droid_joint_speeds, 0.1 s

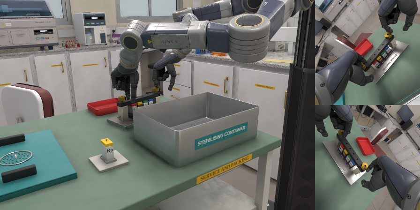R joints -2 77 -98 86 42 -94 110, 469 58 101, 0 0 -100, 95 -32 0, 18, tips 15 23 124, 15 68 125, 7 44 74, -10 40 66, -21 39 59. L joints 44 69 -79 65 94 -65 -52, 583 198 101, 0 0 -100, -44 90 0, 19, tips 15 -23 124, 15 -70 125, 7 -44 74, -10 -40 66, -21 -39 60. Torso joints 674. Base. Camera 464 1079 347, 3 -95 -30, -100 -2 -3

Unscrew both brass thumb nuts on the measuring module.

[-0.21, 0.02, 0.10, -0.38, 0.02, 0.09, -0.16, 0.79, 0.000, 0.000, 0.000, 0.003, 0.011, 0.001, 0.000, 0.000, 0.000, 0.000, 0.000, 0.000, 0.000, 0.000, 0.000, -0.29, 0.06, 0.14, -0.47, 0.08, -0.05, -0.21, 0.81, 0.000, 0.000, 0.000, 0.000, 0.000, 0.000, 0.000, 0.000, 0.000, 0.000, 0.000, 0.000, 0.000, 0.000, 0.000, 0.000, 0.000, 0.000, 0.00]
